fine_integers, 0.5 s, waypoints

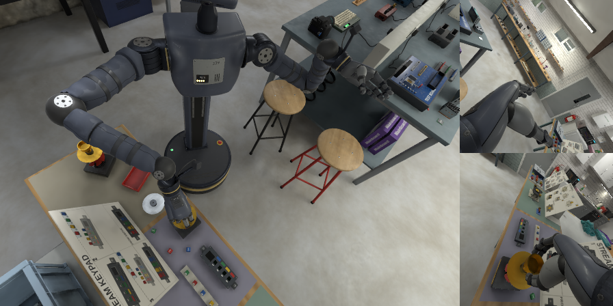R 599 -182 1018, 0 0 -100, 97 23 0, 40, tips 15 18 124, 24 72 125, 6 73 125, -10 40 66, -21 40 59. L 429 485 1369, 100 -9 -3, -8 -99 14, 96, tips 15 12 123, 21 -106 124, 4 -106 125, -13 -107 122, -28 -104 102. Base. Camera 791 -183 1847, -42 24 -87, 25 96 14
59944,-18166,101800,19474,24644,36,4041,1511,1757,12434,2361,7248,12539,598,7349,12535,-995,4005,6596,-2109,3954,5925,42858,48517,136930,21518,577,20686,9600,1504,1197,12309,2112,-10565,12424,397,-10619,12530,-1256,-10690,12154,-2814,-10437,10222,0,0,0

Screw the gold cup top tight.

60015,-18296,101756,20554,23764,20,2337,1722,4621,11712,2270,6126,12276,603,6235,12184,-995,4005,6296,-2014,3956,5578,42887,48498,136931,21520,578,20686,9600,1503,1195,12310,2112,-10563,12425,397,-10616,12531,-1257,-10692,12153,-2815,-10436,10223,3,2,1
